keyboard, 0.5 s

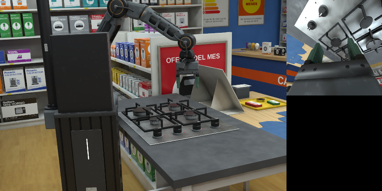R 185 274 1379, 0 100 0, -99 0 17, 70. Base. Camera 470, -1 22 98, 100 5 0

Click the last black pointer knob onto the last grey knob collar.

esc
